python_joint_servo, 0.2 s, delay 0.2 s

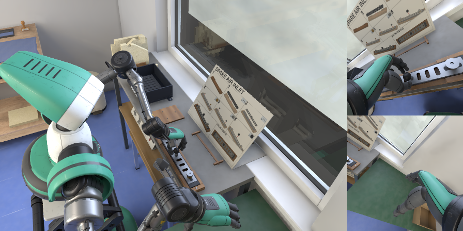R joints -54 81 117 103 96 -107 6, 329 -498 333, 0 0 -100, 100 0 0, 96, tips 15 -12 123, 21 106 124, 4 106 125, -13 107 122, -28 104 102. L joints 119 15 -107 113 69 -86 115, 446 -37 65, 1 -1 -100, -96 -27 0, 32, tips 15 -23 125, 24 -70 125, 6 -70 126, -10 -40 66, -21 -39 59. Torso joints 221. Base. Camera 123 -771 981, 29 69 -67, 92 -39 0
right.servo_j([-0.946, 1.421, 2.050, 1.799, 1.668, -1.865, 0.098])
right.gripper.move(0.096)
right.move_thumb(0.015, -0.012, 0.123)
right.move_index(0.021, 0.106, 0.124)
right.move_middle(0.004, 0.106, 0.125)
right.move_ring(-0.013, 0.107, 0.122)
right.move_little(-0.028, 0.104, 0.102)
left.servo_j([2.084, 0.260, -1.862, 1.974, 1.211, -1.505, 2.014])
left.gripper.move(0.032)
left.move_thumb(0.015, -0.023, 0.125)
left.move_index(0.024, -0.070, 0.125)
left.move_middle(0.006, -0.070, 0.126)
left.move_ring(-0.010, -0.040, 0.066)
left.move_little(-0.021, -0.039, 0.059)
torso.move(0.221)
base.move(0.000, 0.000, 0.000)

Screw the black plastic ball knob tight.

right.servo_j([-0.947, 1.421, 2.049, 1.801, 1.668, -1.864, 0.101])
left.servo_j([2.022, 0.059, -1.827, 1.697, 1.441, -1.821, 2.460])
left.gripper.move(0.017)
left.move_thumb(0.015, -0.029, 0.125)
left.move_index(0.024, -0.061, 0.126)
left.move_middle(0.006, -0.060, 0.126)
left.move_little(-0.021, -0.040, 0.058)
